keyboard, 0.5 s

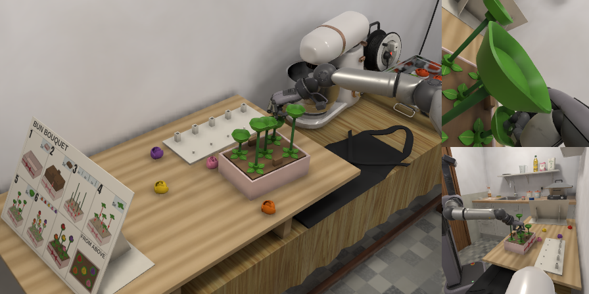R 186 903 1364, -19 98 1, -98 -20 6, 0, tips 18 36 68, 15 38 104, 5 36 62, -9 34 56. Base. Camera 1167, 1 59 80, 100 -2 0

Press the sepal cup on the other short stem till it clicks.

> a47 r42 s34 e2
